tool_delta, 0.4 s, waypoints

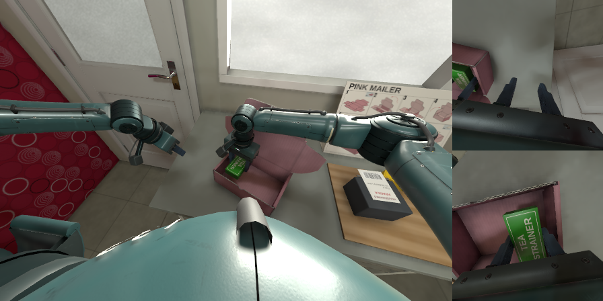R 49 459 336, 0 100 0, -82 0 58, 55. L -176 398 357, 24 91 34, -82 0 58, 44. Base. Head 7 49. Camera 532, 0 75 66, 100 0 0

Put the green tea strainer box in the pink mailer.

R500500551500500500499 L500500500 E501500
